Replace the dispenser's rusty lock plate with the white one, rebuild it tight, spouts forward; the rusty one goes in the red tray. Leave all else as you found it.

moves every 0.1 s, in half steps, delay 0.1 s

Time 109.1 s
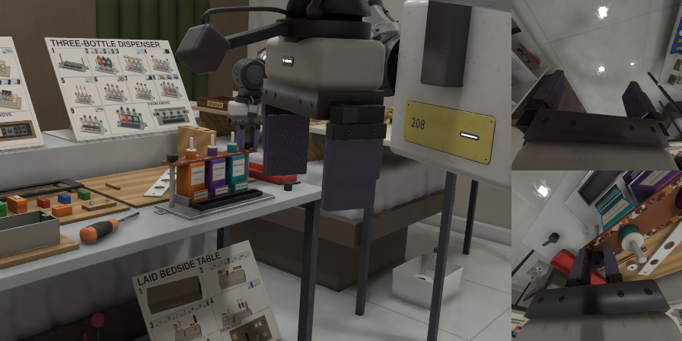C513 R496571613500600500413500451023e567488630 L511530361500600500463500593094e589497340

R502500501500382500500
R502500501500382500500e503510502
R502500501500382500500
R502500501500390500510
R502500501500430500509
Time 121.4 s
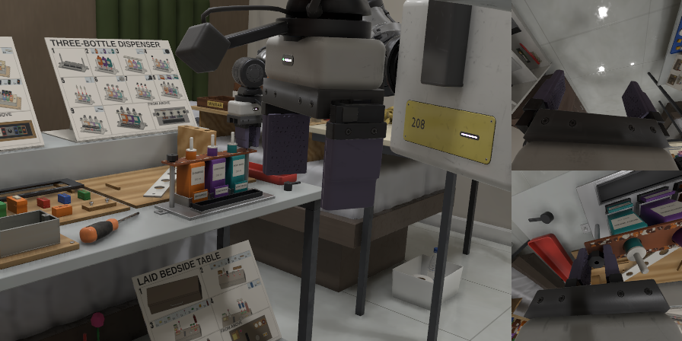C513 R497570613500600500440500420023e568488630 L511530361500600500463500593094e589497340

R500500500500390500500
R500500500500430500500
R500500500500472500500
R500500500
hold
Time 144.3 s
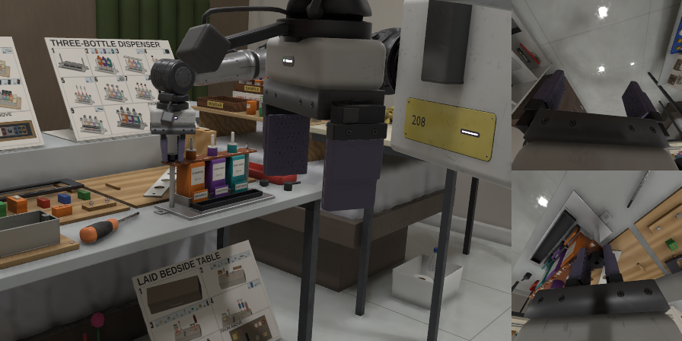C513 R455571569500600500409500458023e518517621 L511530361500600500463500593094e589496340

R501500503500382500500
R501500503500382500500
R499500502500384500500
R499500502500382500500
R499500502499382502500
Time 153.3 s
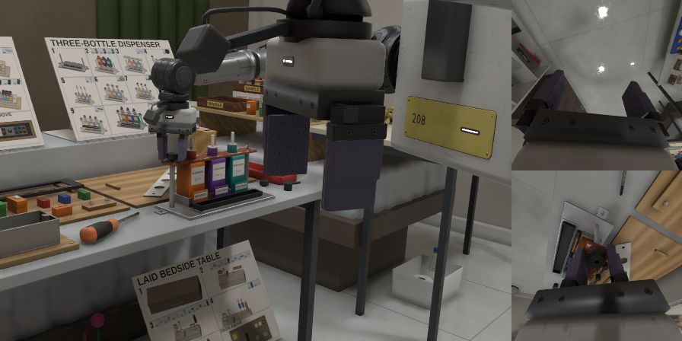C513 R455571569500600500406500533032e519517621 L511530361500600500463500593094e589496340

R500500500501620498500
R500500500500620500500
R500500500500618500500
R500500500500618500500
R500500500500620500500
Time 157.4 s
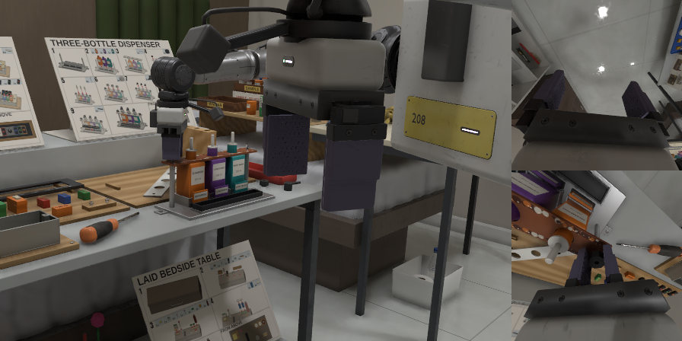C513 R455570569500600500498500400023e518517621 L511530361500600500463500593094e589496340

R501444503500518500500
R506424506500538500500
R523428517500564500500
R544450532500586500500
R569476552500602500500e579422533
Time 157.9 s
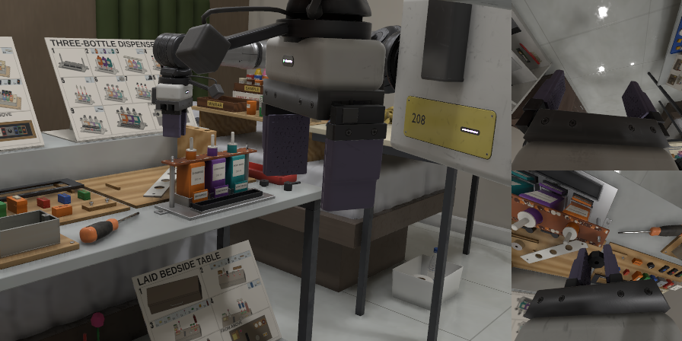C513 R458555572500600500464500407023e524509624 L511530361500600500463500593094e589496340

R586492566500612500500e603406531
R596500572498616499500e614406524
R598500573498618499500
R596498572500618500500
R598500573501616498500
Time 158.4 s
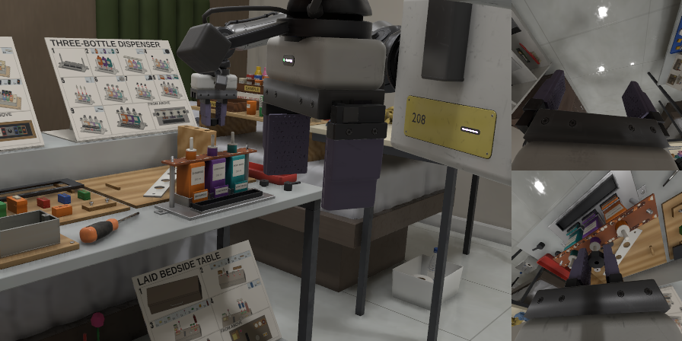C513 R481553589500600500402500481023e553485629 L511530361500600500463500593094e589495340

R598502573500610500500
R597510575500600500500
R596538572498578499500e591466479
R591568569498552499500e568488486
R575596557501528498500e532508499
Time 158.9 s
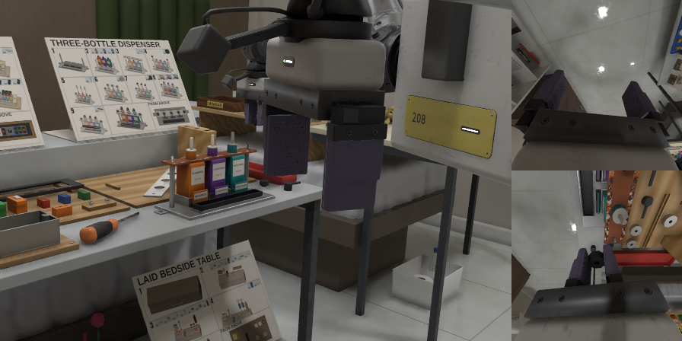C513 R507559608500600499422500562023e578473624 L511530361500600500463500593094e589496340

R556612542503512499500e495524511
R530622524e463540522
R513618510e445550524
R503608502e437554522
R501592498e446548518
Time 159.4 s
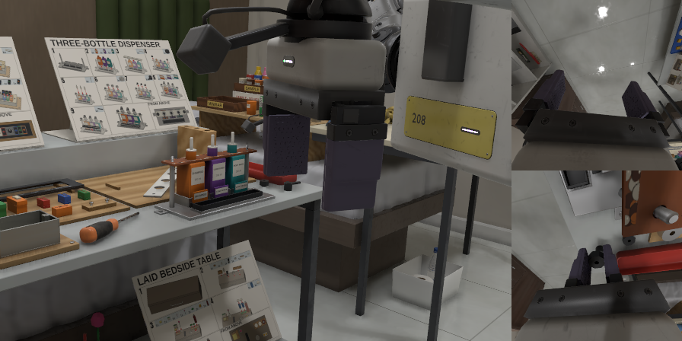C513 R517588616500600500427500569023e569483629 L511530361500600500463500593094e589496340

R501562498
R500534500
R499514502
R499506502
hold
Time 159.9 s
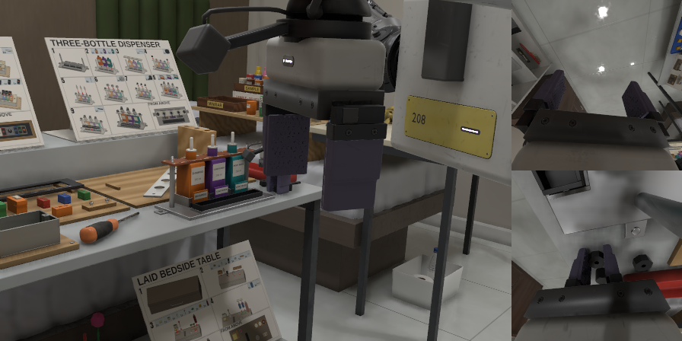C513 R517600616500600500427500569023e563488630 L511530361500600500463500593094e589496340

hold
R500500500
hold
hold
hold
R500500500500500500510
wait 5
R500496500
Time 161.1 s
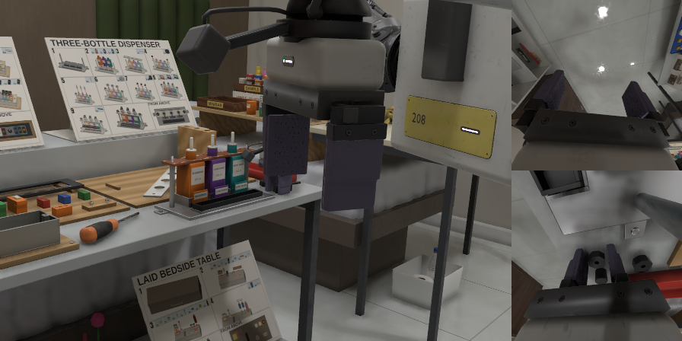C513 R517600616500600500427500569033e563488630 L511530361500600500463500593094e589496340

R500486500
R500466500
R500432500
R500404500500500500524e558450482
R498386499e567446476
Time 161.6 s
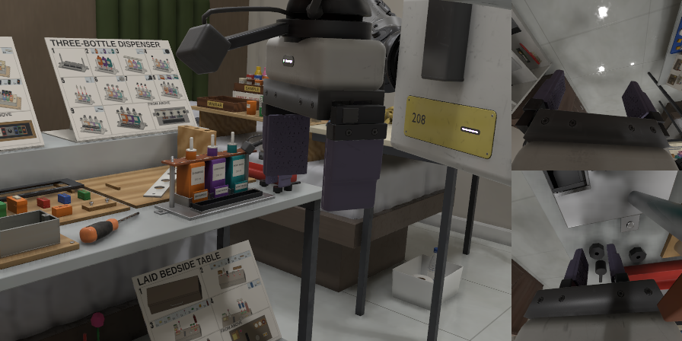C513 R517593616500600500427500569033e568484629 L511530361500600500463500593094e589496340

R490382494e556450474
R473380483e538458477
R448392470
R423416454
R404446442
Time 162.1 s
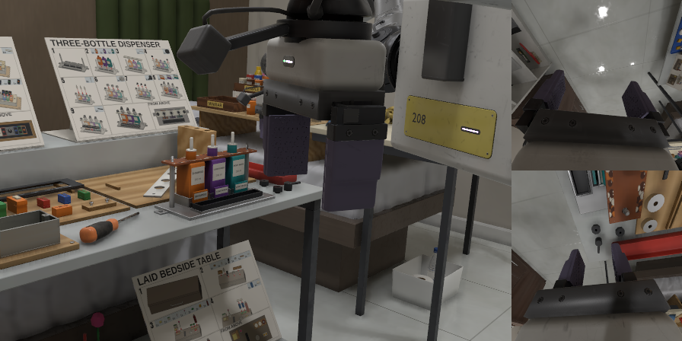C513 R510561611500600501427500569055e577472624 L511530361500600500463500593094e589496340

R394474436
R394498436
R399518439
R411540447
R433566460
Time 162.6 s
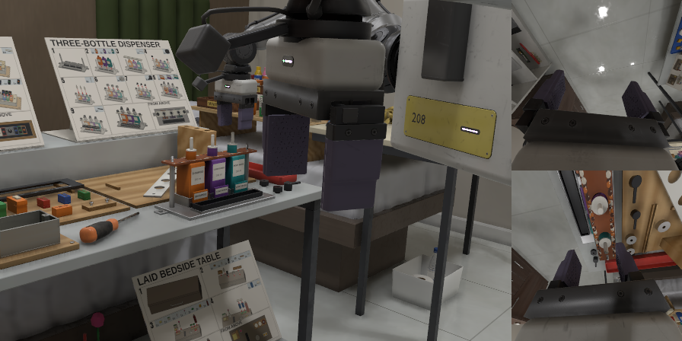C513 R484558596500600500427500569057e550483628 L511530361500600500463500593094e589496340

R458578473
R481566488
R495542497
R499520502
R502508501500500500460
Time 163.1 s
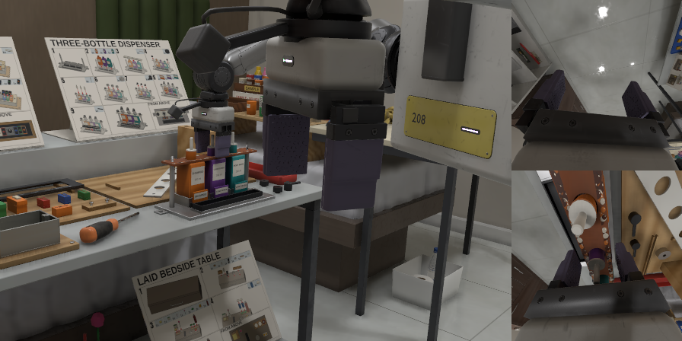C513 R476573591500600500427500569057e540492628 L511530361500600500463500593094e589496340

R502502501500500500460
R500500500500500500460
R500498500500500500460
R500498500500500500460
R500500500500500500490
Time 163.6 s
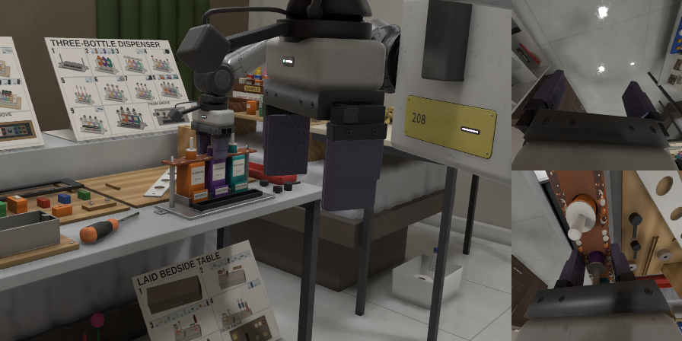C513 R476574591500600500427500569044e540492628 L511530361500600500463500593094e589496340

R500500500500500500490
R500500500500500500490
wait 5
R500490500
R502480501
R499472502e512496503
R499464502
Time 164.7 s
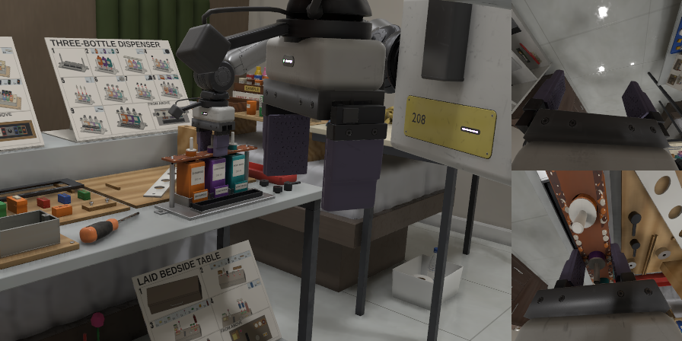C513 R476570591500600500427500569044e541491628 L511530361500600500463500593094e589496340

R500450500
R500440500
R498446499
R500462500
R502480504500502500500
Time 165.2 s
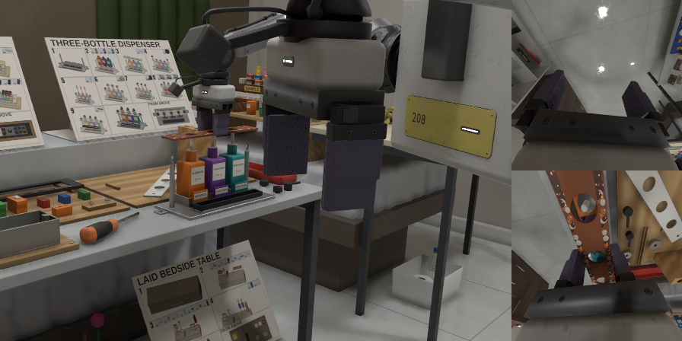C513 R476558591500600500427500569044e545488628 L511530361500600500463500593094e589496340

R503492514500506500500
R510498537500516500500
R517500563500528500500
R526498590500546500500
R532498607500564500500
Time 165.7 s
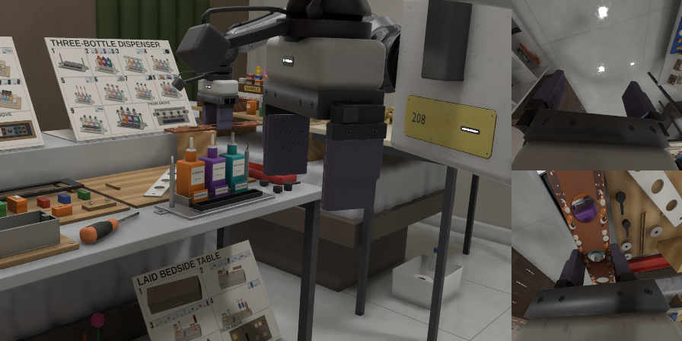C513 R480557603500600500443500582044e552482628 L511530361500600500463500593094e589496340

R536498617500580500500
R535500618500590500500
R536500617500596500500e534484495
R536498617501598498500
R536500617503590499500
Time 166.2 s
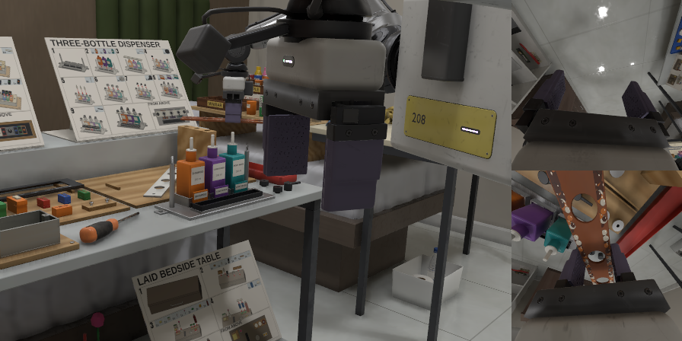C513 R488557630500600499511501599044e561477627 L511530361500600500463500593094e589496340

R535506618503580499500
R533532613502562501500
R530560606500546500500
R525592584500530500500
R518610558503516499500
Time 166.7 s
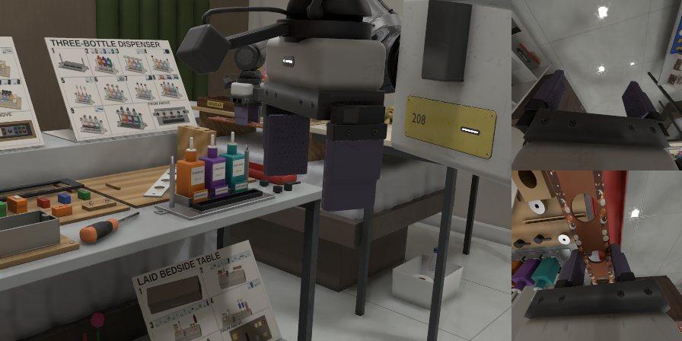C513 R497568662500600499567500574044e560482629 L511530361500600500463500593094e589496340

R508614529503506499500
R502604508
R500574500
R498542499
R500518500
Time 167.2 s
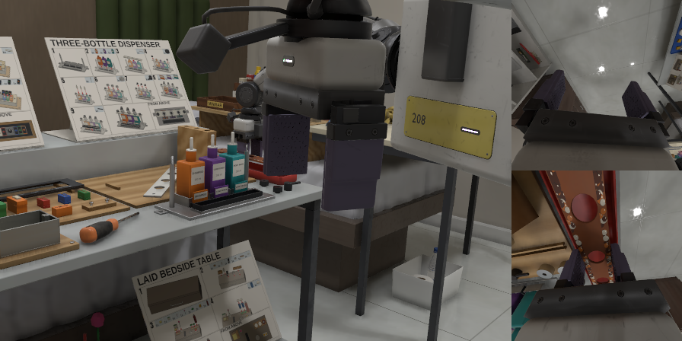C513 R498591665501600500569499572044e552494631 L511530361500600500463500593094e589496340

hold
hold
R498500499
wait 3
R500502500
R500506500500498500500
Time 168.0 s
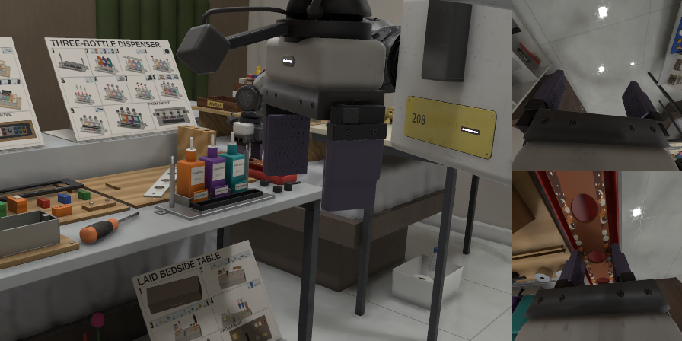C513 R498592665501600500569499572044e552494631 L511530361500600500463500593094e589496340

R498512499
R498516499
R500520500
R501522503
R499522502
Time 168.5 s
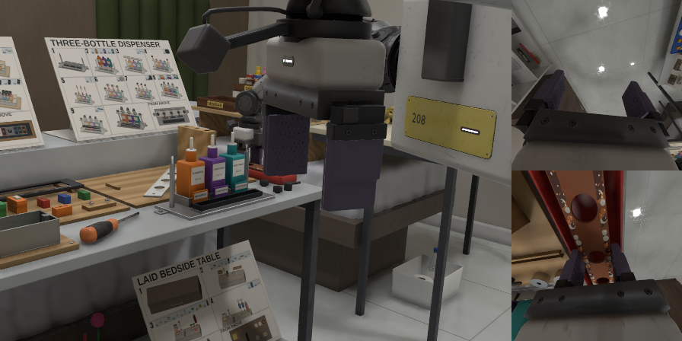C513 R498596665501600500568499573044e550497631 L511530361500600500463500593094e589496340

R500520500
R500514500
R500508500
hold
hold
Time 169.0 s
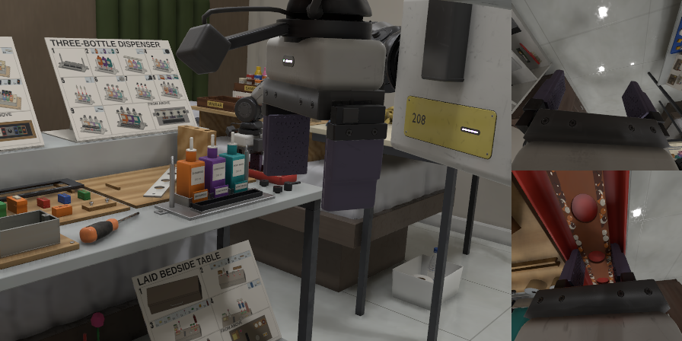C513 R498600665501600500568499573044e548499631 L511530361500600500463500593094e589496340

hold
R500502500499500502510
R500502500499500502504
R500496500
R500486500
R500462500
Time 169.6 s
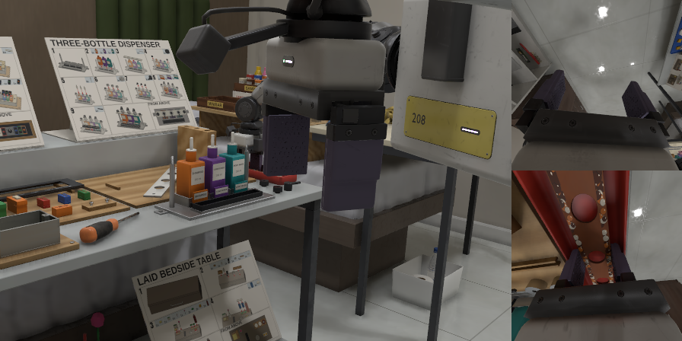C513 R498599665500600500568500573048e549498631 L511530361500600500463500593094e589496340

R499432502
R495418497500502500509
R486426489501508498500
R468450473500516500500
R447476453500526500500
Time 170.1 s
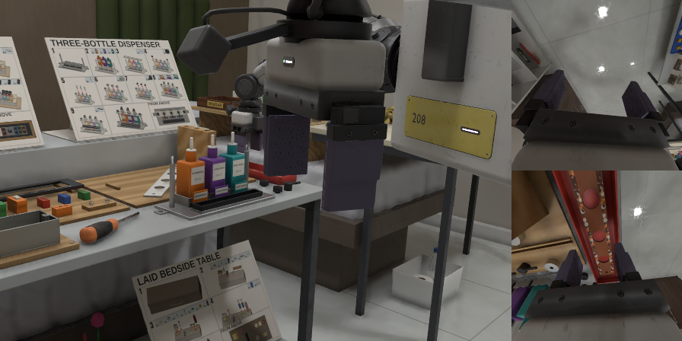C513 R495581663500600500573500569057e554489630 L511530361500600500463500593094e589496340

R428494438498536499500
R417502429498546499500
R412502426500554500500
R411500423500558500500
R411500423500558500500
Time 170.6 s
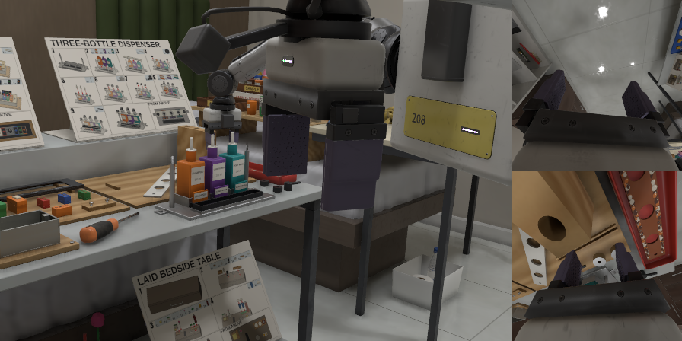C513 R474581645501600500594499533057e542492628 L511530361500600500463500593094e589496340

R411500423500556500500
R411502423499550502500
R413504424499540502500
R420516431500528500500
R433536441500518500500
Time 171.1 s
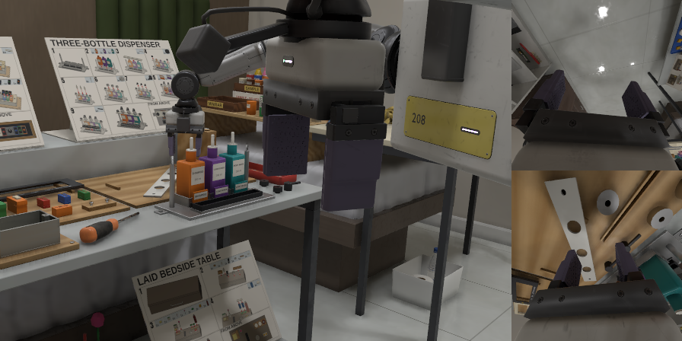C513 R451582626501600499600499494057e528507625 L511530361500600500463500593094e589496340

R453544459502510501500
R474538477
R488522493
R497510501
hold
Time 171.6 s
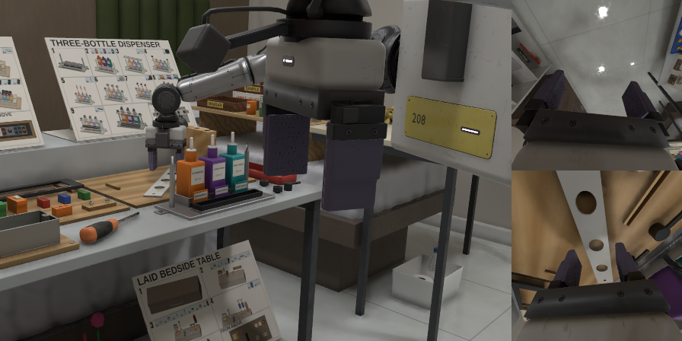C513 R445590620500600500599500489057e521516622 L511530361500600500463500593094e589496340

hold
R500502500
hold
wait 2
R500504500
R500512500503500499500
